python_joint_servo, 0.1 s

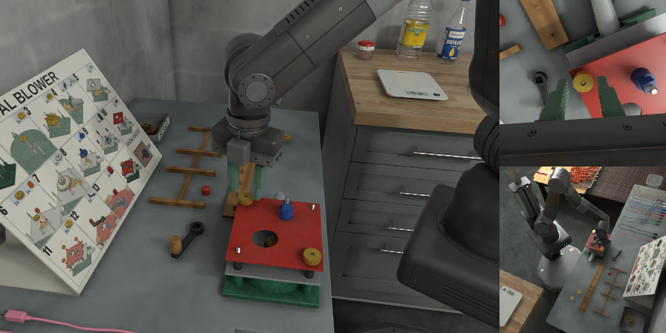R joints -39 34 98 0 48 119, 439 222 114, 0 -1 -100, -99 -17 0, 35. Torso joints 472. Base. Camera 145 662 514, 46 -70 -55, -82 -57 3
arm.servo_j([-0.680, 0.595, 1.712, -0.004, 0.838, 2.081])
arm.gripper.move(0.035)
torso.move(0.472)
base.move(0.000, 0.000, 0.000)

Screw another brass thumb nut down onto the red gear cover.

arm.servo_j([-0.605, 0.567, 1.716, -0.006, 0.863, 1.902])
